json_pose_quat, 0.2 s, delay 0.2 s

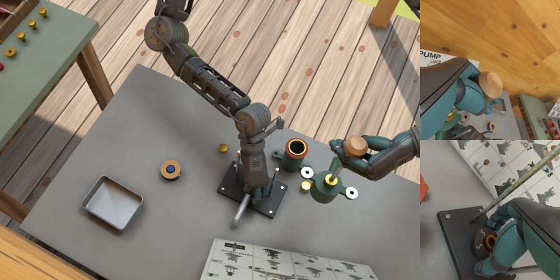R 564 89 44, 6 -9 -99, 87 49 1, 70, tips 15 4 124, 24 89 125, 7 89 125, -10 40 66. L 579 232 435, -18 -93 -32, -97 13 19, 0, tips 15 -53 119, 23 -48 123, 5 -36 118, -10 -44 56. Base. Camera 984 139 1174, -41 -17 -90, -34 94 -3
{"right": {"position": [0.564, 0.089, 0.044], "rotation": [0.048, 0.505, 0.861, -0.023], "gripper": 0.070, "thumb": [0.015, 0.004, 0.124], "index": [0.024, 0.089, 0.125], "middle": [0.007, 0.089, 0.125], "ring": [-0.010, 0.040, 0.066]}, "left": {"position": [0.579, 0.232, 0.435], "rotation": [0.486, 0.576, -0.573, 0.323], "gripper": 0.000, "thumb": [0.015, -0.053, 0.119], "index": [0.023, -0.048, 0.123], "middle": [0.005, -0.036, 0.118], "ring": [-0.010, -0.044, 0.056]}, "base": [0.000, 0.000, 0.000]}

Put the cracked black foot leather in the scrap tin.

{"right": {"position": [0.565, 0.089, 0.044], "gripper": 0.039, "thumb": [0.015, 0.013, 0.124], "index": [0.024, 0.081, 0.125], "middle": [0.006, 0.083, 0.125]}, "left": {"position": [0.580, 0.232, 0.436], "rotation": [0.483, 0.577, -0.574, 0.322], "thumb": [0.030, -0.084, 0.095], "index": [0.017, -0.025, 0.109], "middle": [0.004, -0.029, 0.112], "ring": [-0.010, -0.043, 0.055]}}
